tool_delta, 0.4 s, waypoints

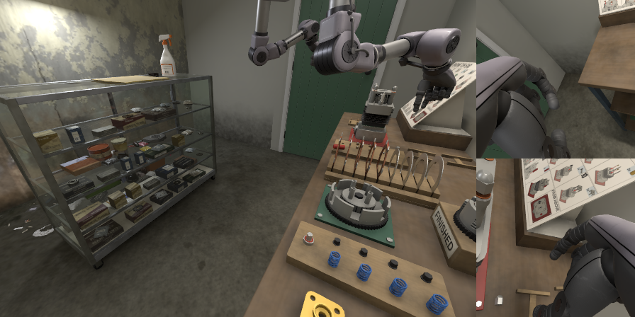R 668 159 727, 1 100 1, 89 -1 46, 39, tips 15 11 124, 24 86 126, 5 43 75, -11 41 66, -27 38 60. L 479 56 1314, 0 100 0, -95 0 -31, 13, tips 15 -27 109, 23 -66 110, 5 -43 74, -11 -40 66, -27 -37 59. Base. Camera 1143, 0 46 89, 100 -1 0

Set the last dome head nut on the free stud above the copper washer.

R513504595499501482481t500511500i499484500m500500500r500500500l500500499 L500500500500500500501t500500499i500500500m500500500r500500500l500500500 B500500500
